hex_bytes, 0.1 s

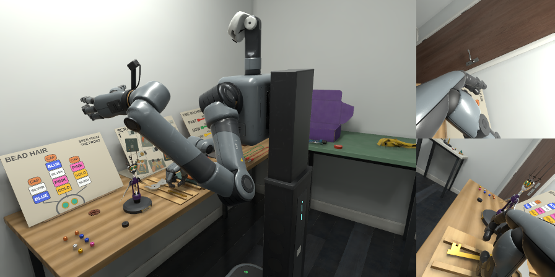R -169 534 1071, -12 98 -18, -77 -21 -61, 8, tips 17 29 108, 25 63 109, 6 44 75, -13 40 67. L -316 80 786, -41 -9 91, 87 -33 36, 96, tips 17 13 122, 29 -106 123, 6 -107 125, -18 -107 121. Base. Camera 1378, -1 28 96, 100 4 0

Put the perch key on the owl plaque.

7FA7F6812800800800E9A800800800800800800800800800800800800800800800800800800000800800800800800800800800800800800800800800800
